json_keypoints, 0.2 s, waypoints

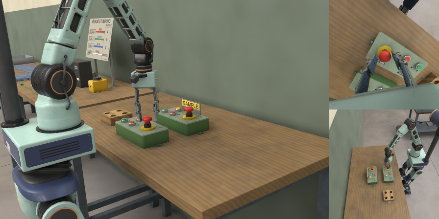R 413 116 111, -1 0 -100, -73 68 0, 54. Base. Camera -275 -1117 522, 51 82 -27, 84 -54 -7
{"arm": {"points": [413.8, 116.3, 230.8, 439.9, 90.6, 110.6, 385.6, 140.8, 110.9]}, "base": [0.0, 0.0, 0.000]}

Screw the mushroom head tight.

{"arm": {"points": [413.2, 117.0, 230.8, 447.8, 106.2, 110.6, 376.5, 125.6, 111.0]}, "base": [-0.1, 0.0, 0.000]}
